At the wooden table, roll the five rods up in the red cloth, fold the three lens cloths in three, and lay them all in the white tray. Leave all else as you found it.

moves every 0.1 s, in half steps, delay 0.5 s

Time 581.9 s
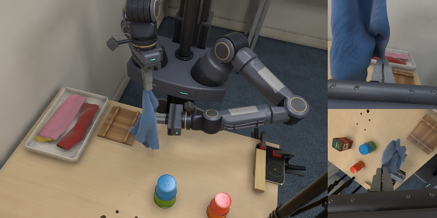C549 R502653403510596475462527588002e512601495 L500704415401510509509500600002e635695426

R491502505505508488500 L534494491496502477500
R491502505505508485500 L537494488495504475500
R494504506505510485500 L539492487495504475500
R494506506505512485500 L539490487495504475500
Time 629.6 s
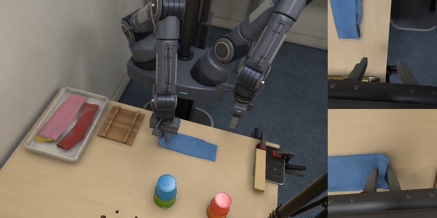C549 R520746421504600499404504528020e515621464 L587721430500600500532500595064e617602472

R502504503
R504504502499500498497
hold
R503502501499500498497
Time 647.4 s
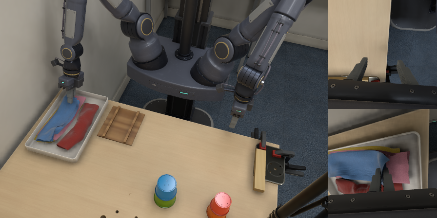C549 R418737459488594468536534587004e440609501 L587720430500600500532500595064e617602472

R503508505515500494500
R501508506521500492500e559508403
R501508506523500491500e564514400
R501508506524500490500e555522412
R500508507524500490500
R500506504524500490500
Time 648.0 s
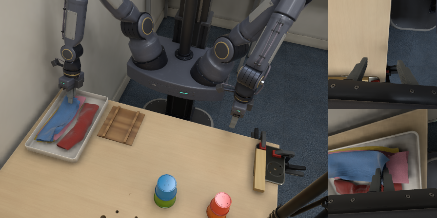C549 R418738459489595472537530588012e445608493 L587720430500600500532500595064e616602472

R499506503523500491500
R500504500521500492500
R500504500515500494500
R500502500510500497500
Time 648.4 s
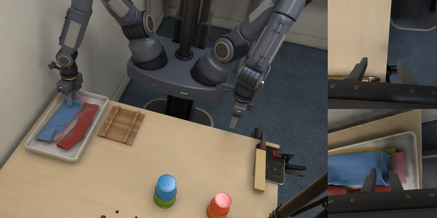C549 R419740460496600491538510592026e456612474 L587720430500600500532500595064e616602472

hold
R501500502502500499500
hold
hold
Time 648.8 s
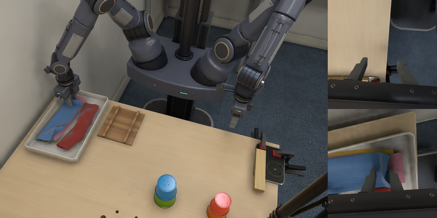C549 R418741460502600505538495592026e462618464 L587720430500600500532500595064e616602472

hold
R499502503
R499504503
R501506502
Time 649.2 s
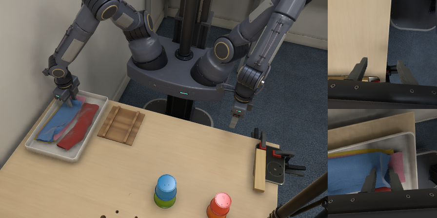C549 R419741460503600508538492592026e462619463 L587720430500600500532500595064e616602472

R500506500
R500506500
R500506500
R501506502
R501498502
hold
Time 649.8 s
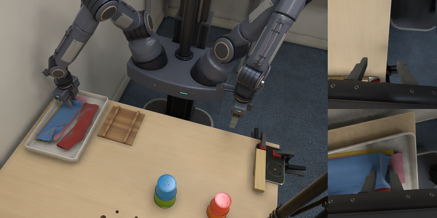C549 R419742460503600508538492592026e461620462 L587720430500600500532500595064e616602472

hold
hold
hold
hold
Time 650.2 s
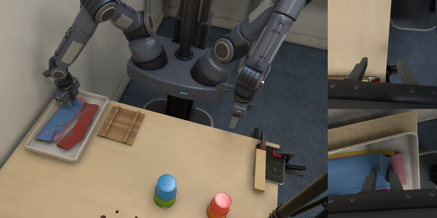C549 R418743460503600508538492592026e461621462 L587720430500600500532500595064e616602472

hold
R502498503505500497515
R501496506510500494500
R501496506513498495500
R502496508511500496500
R502494508511500496500
R501494506511500496500
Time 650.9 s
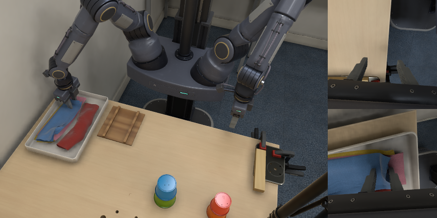C549 R419743460503600508538491592026e461621462 L587720430500600500532500595064e616602472

R502496503508500498500
hold
hold
hold
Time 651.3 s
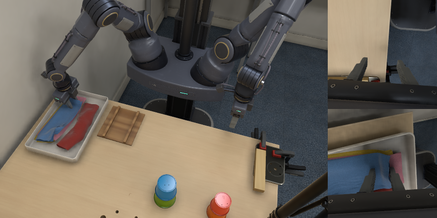C549 R419742462507598517538482591041e463624458 L587720430500600500532500595064e616602472

R499498503503500498515
R500496504509500495500
R500496504512500493500
R501494506513500495500
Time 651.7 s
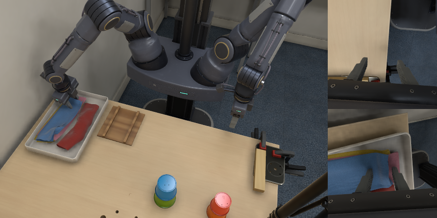C549 R419742462508597521537477590041e464625457 L587720430500600500532500595064e616602472

R503494505511500496500
R503494505511500496500
hold
hold
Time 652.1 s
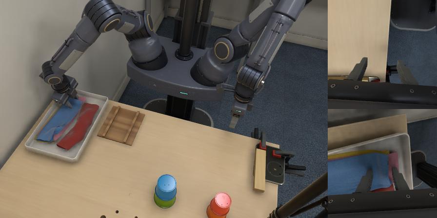C549 R419741462511596526537472589041e464627455 L587720430500600500532500595064e616602472

hold
R501494502
R501490502
R500482500494500501500
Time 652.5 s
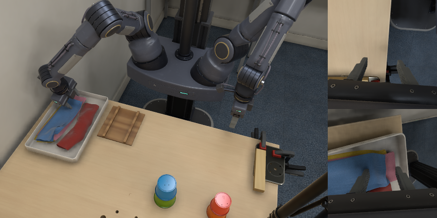C549 R419740463514593533536464586056e465629453 L587720430500600500532500595064e616602472

R499476498487500505500
R497472495482500506500
R494472490481500507500
R492476486482500508500
R492480482482500508500
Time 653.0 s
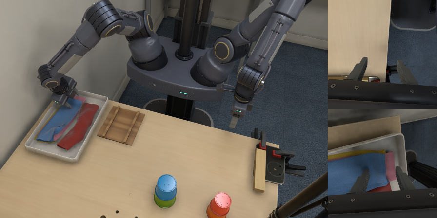C549 R420739463514593533536464586056e466628454 L587720430500600500532500595064e616602472

R490484483482500508500
R490486483481500507500
R493488488482500506500
R495492491487500505500
